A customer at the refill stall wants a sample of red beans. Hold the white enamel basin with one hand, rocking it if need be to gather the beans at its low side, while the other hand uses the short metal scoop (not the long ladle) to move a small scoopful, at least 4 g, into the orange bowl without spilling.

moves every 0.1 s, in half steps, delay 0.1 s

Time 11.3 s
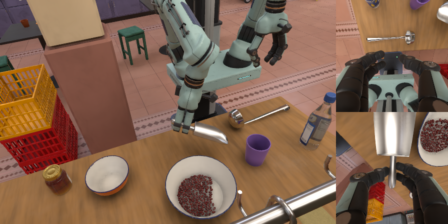C539 R502631392474596501484497401010t500484675i515516678m485517677e494547476 L581602442500600500406500467035t500530676i515472678m485472678e610539526

R522450455502466516500
R523450456503468518500
R527450456503468518500
R528452457502466516500
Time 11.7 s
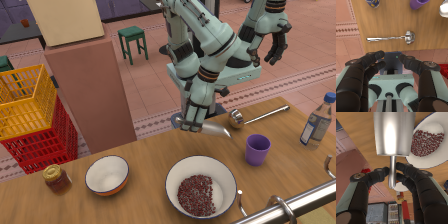C539 R506622384464593496506498400010t500484675i515516678m485517677e504551471 L581602442500600500406500467035t500530676i515472678m485472678e610539526

R527454458499466516500
R523456461497466517500
R525458462495466516500
R524460465491466514500
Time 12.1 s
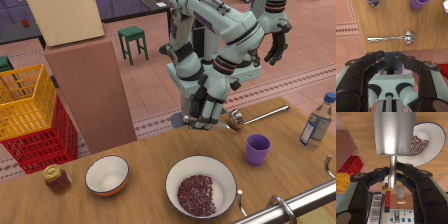C539 R511613375456588485531499405010t500484675i515516678m485517677e511553469 L581602442500600500406500467035t500530676i515472678m485472678e610539526

R525460467488466514500
R527460468489466515500
R528460470491468514500
R529462472491468514500t500525488i500476489m500478490
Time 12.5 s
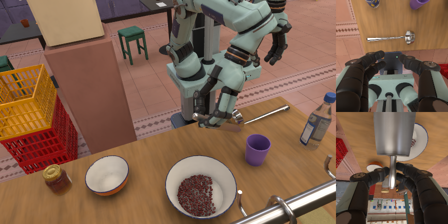C539 R517603367453581465555497417010t500484675i515516678m485517677e514551472 L581602442500600500406500467035t500530676i515472678m485472678e610539525

R530462473489466513500
R531462475489466513500
R530462476489466513500
R531464478491466514500
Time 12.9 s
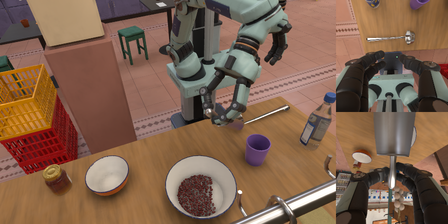C539 R524595361456573448575498433010t500484675i515515678m485517677e514548475 L581602442500600500406500467035t500530676i515472678m485472678e610539525

R528466480489466513500
R524468482487466509500 L499500498
R517470485486466508500 L492506489496498501500
R513474488484466505500 L484512475492496503500
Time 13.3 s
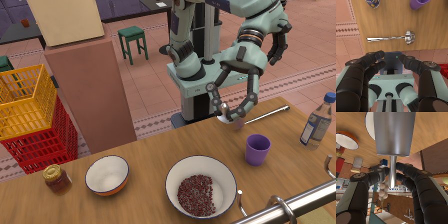C539 R529589357464566434587499451010t500484675i515515678m485517677e509544480 L580602441500600499406499466035t500530676i515472678m485472678e609539525

R510478490484466502500 L475520459488494504500
R509478491484466502500 L469524446484492505500
R507478493484466502500 L463528438480492507500
R506480495484466502500 L462530434479490508500
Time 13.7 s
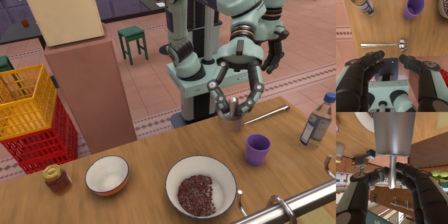C539 R531584355480556420597497474010t500484675i515515678m485517677e500540487 L574607430497599489408493462035t500530676i515472678m485472678e607542521

R506480495482464503500 L461532432477490506500
R505480496482466503500 L458532432477490506500
R503480498484466502500 L457532430477490506500
R505480496484466502500 L458532429476490508500
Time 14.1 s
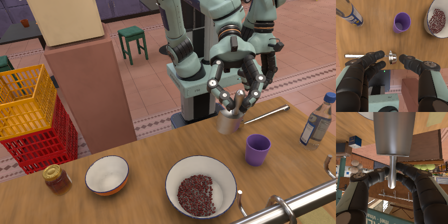C539 R533580354500545411600498499010t500484675i515515678m485517677e491537493 L565614415494596474411483457035t500530676i515472678m485472678e602546516

R500482497484466502500 L458532429476490508500
R497484500486464501500 L460532430476490508500
R492486499485464496500 L458532429476490505500
R485488496485466493500 L457534430476490505500
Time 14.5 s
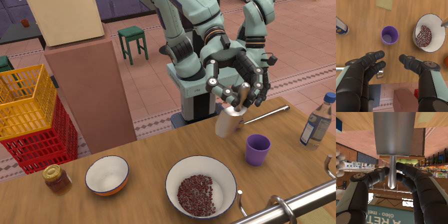C539 R534576353523535409597499524010t500484675i515515678m485517677e484536497 L557621400493591459416473454035t500530676i515472678m485472678e596551510

R480494497486466491500 L455534431476490505500
R475494496486466491500 L461532432476490505500
R473494497486466491500 L461532437477490506500
R472494496486466491500 L465534441479492505500
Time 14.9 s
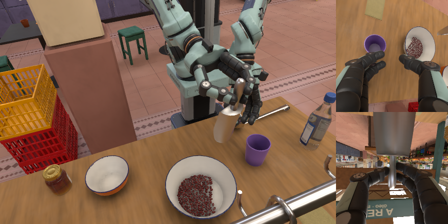C539 R530574353547524415588497547010t500484675i515515678m485517677e478538497 L548628385493583445420463453035t500530676i515472678m485472678e587559504

R473494493485466489500 L469534446481492504500
R473494493486466488500 L470534452482492503500
R470496492487464489500 L473532456484494502500
R470496492486464491500 L475532462487496502500
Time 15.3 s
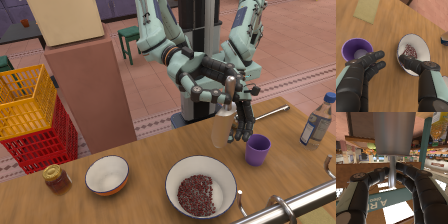C539 R525573352568512427573497568010t500484675i515515678m485517677e474544489 L542635374495577436423456453035t500530676i515472678m485472678e579568500

R471496491486466491500 L479530464487496502500
R474496492486470491500 L480528465488494501500
R478498494489476491500 L484522472491496501500
R484500495493482493500 L487516482493498500500
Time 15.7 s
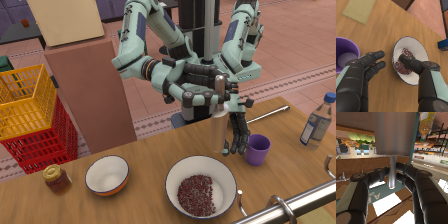C539 R520572351582501443557500582009t500484675i515515678m485517677e469554478 L537641367496572430425451454035t500530676i515472678m485472678e574576496

R493498497495490496500 L496508491
hold
R501498502 L500498500498500501500
hold
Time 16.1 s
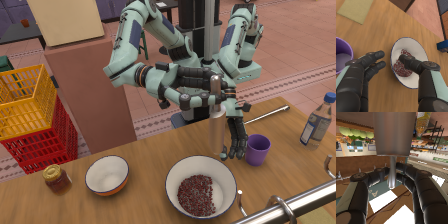C539 R519572351585499447553501585009t500484675i515515678m485517677e468557475 L537642366496570429426450455035t500530676i515472678m485472678e573577496

hold
L495514496
L491530491t500499500i500501500m500501500
L487544485t500495500i500504500m500504500
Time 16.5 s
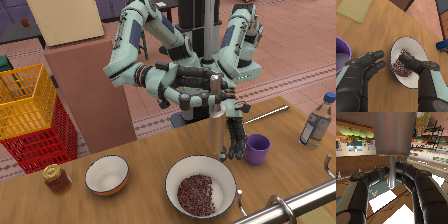C539 R519572351585499447553501585009t500484675i515515678m485517677e468557475 L535646365496570429426450455035t500529676i515472678m485472678e572580495

L484546482
L485544486t500495500i500504500m500504500
L488538487t500495500i500504500m500504500
L492528489t500495500i500504500m500504500
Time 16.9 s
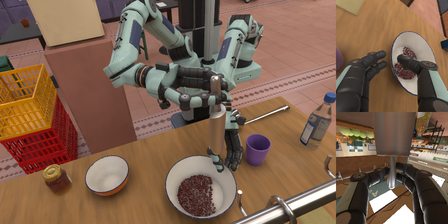C539 R519572351585499447553501585009t500484675i515515678m485517677e468557475 L532654362496570429426450455025t500524676i515476678m485476678e569589492

L494518492t500495500i500504500m500504500
L496508498t500495500i500504500m500504500
Lt500496500i500504500m500504500
Lt500496500i500504500m500504500
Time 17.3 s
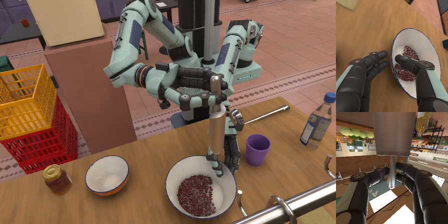C539 R519572351585499447553501585009t500484675i515515678m485517677e468557475 L531657361496570429426450455013t500517676i515482678m485482678e569592491

Lt500496500i500504500m500504500
Lt500496500i500504500m500504500
Rt500524489i500476488m500478490 Lt500496500i500504500m500504500
Lt500496500i500504500m500504500
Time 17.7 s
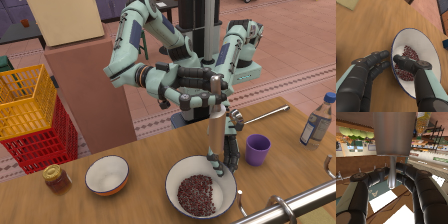C539 R519572351585499447553501585009t500484675i515515677m485517677e468557475 L531657361496570429426450455004t500513677i515486678m485486678e569592491

Lt500501500i500504500m500504500
Lt500501500i500504500m500504500
Li500505500m500505500
L500498500t500499500i500501500m500500499
L497490502498500494500t500489495i500507497m500507497
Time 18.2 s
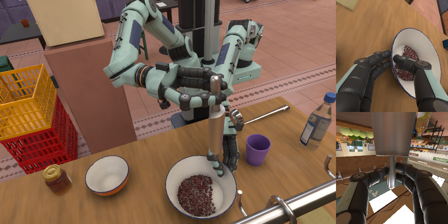C539 R519572351585499447553501585009t500483676i515514677m485516677e468557475 L532657361496570429426450455001t500514677i515490678m485490678e569592491

L492482503495500486500t500478489i500514493m500515493
L484472509489500478500t500471483i500521488m500522489e465500516
L479466512487500472500t500473485i500521489
L476464515487500468500t500473485i500521489
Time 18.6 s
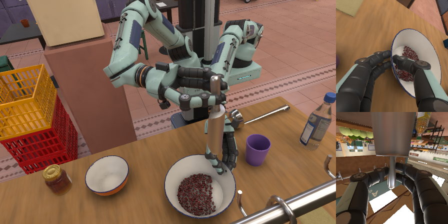C539 R519572351585499447553501585009t500483676i515514677m485516677e468557475 L530653362504567425420457457000t500511675i515491677m485491677e562592494

L475464516487498468500
L472466520485498469500m500521490
Rt500526488i500478490 L471468521485500469500
L468472521487500468500
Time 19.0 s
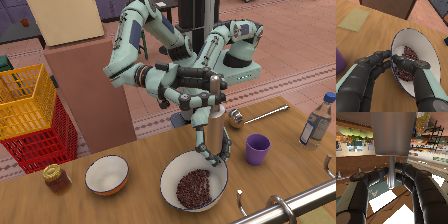C539 R519572351585499447553501585009t500483676i515514677m485516677e468557475 L524645366520555419412475461000t500510675i515491677m485491677e551596500

L468474521487500468500
L466478522486500471500
L469480522486500473500
L475486520489500478500
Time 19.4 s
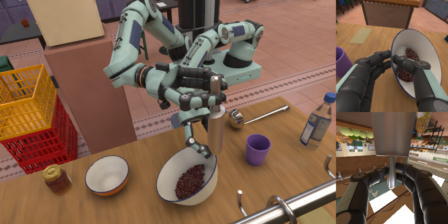C539 R519572351585499447553501585009t500483676i515514677m485516677e468557475 L518640369530544415408489462000t500510675i515492677m485491677e543602505

L483490517493500483500
L503492508495500489500
L518496502495500494500
L505496506
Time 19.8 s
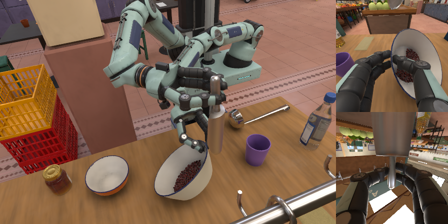C539 R519572351585499447553501585009t500483676i515514677m485516677e468557475 L517638372534535413407498463000t500510675i515492677m485491677e540603508

L482498516
L493498510
L517500500
L510498503
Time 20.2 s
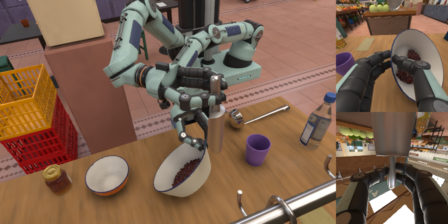C539 R519572351585499447553501585009t500483676i515514677m485516677e468557475 L516638374534535413407498463000t500510675i515492677m485490677e539601510

L482498513
L481502511501500504500
L501506502504500512500
L523508491508498521500
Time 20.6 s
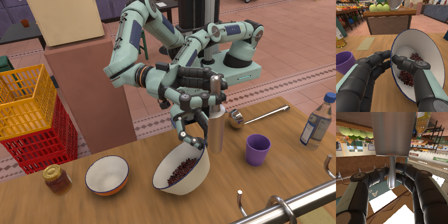C539 R519572351585499447553501585009t500483676i515514677m485516677e468557475 L515639375533537413407495463000t500510675i515492677m485490677e538600510

L532514487510500527500
L534518485512500531500
R500500500 L533522488513500532500
R500510500 L532522489513500532500
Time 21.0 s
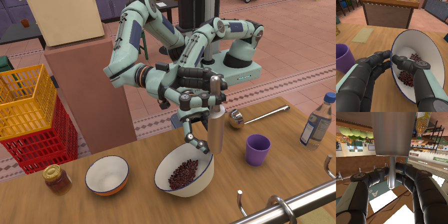C539 R519572351585499447553501585009t500483676i515514677m485516677e468557475 L521643372526549417410482461000t500510675i515492677m485490677e546591507

R500522500503500500500e492504499 L531526488513500532500
R503538500504502502500 L529526489512500533500
R503550500504502502500 L527528490512502533500
R503558500504502502500 L523528491512502531500e546480479
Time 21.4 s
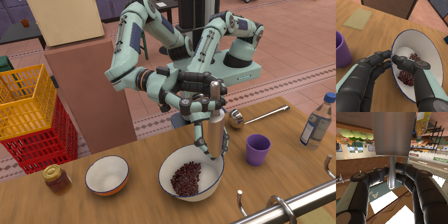C539 R519578351584500446554500584009t500483676i515514677m485516677e467558474 L527649370513561422416465459000t500510675i515492677m485490677e556584502

R502562499505502504500 L520528490511500529500e539490479
R501562502505504504500 L514524495509500523500t500474486m500523489e534492483
R503562500505504504500 L512518496507500520500e529492486
R503560500 L509512499505500514500e520496490
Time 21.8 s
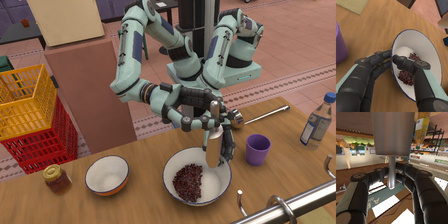C539 R520593351583504444556498583009t500483676i515514677m485516677e467559473 L531655369500569428424453455000t500510676i515492677m485490677e563583498

R502556499504502505500 L506510498503500510500e513498493
R500542500
R501528502504502502500
R501516502
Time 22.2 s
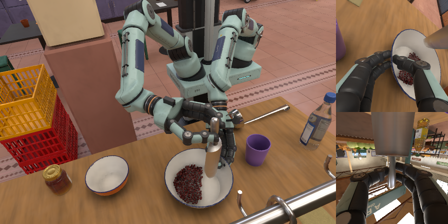C539 R520603350582507443557497582009t500483676i515514677m485516677e466562471 L531657368496570429426450455000t500510676i515492677m485490677e565583497

Rt500526486i500479490m500479491
hold
hold
hold
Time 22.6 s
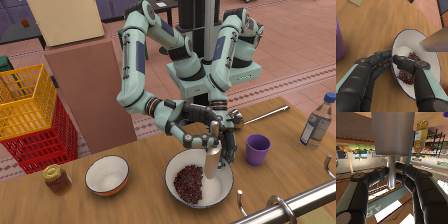C539 R520604350582508443557496582002t500488674i515511676m485513676e466562471 L531657368497570429426450455000t500510676i515492677m485490677e565583497

R500500500t500514493i500487495m500489496
hold
Rt500488507i500508505m500509505
Rt500492507i500505505m500505505
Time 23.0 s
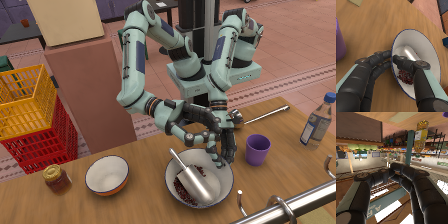C539 R520604350582508443557496582000t500496670i515505674m485506674e466562471 L531657368497570429426450455000t500510676i515492677m485491677e564583497

Rt500494505i500503504m500503504
Rt500500502i500498502m500499502
Rt500502500i500499500m500498500
Rt500506498i500495498m500496498
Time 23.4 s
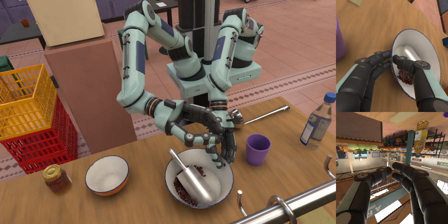C539 R520604350582508443557496582000t500490676i515508678m485509678e466562471 L531657368497570429426450455000t500510676i515492677m485491677e565583497

R495506504504500505500t500499499i500502499m500502499
R490512510508502511500t500487500i500513500m500512500
R482520516515506517500t500479501i500518500m500520501
R477524519519508523500t500481501i500519501m500518501
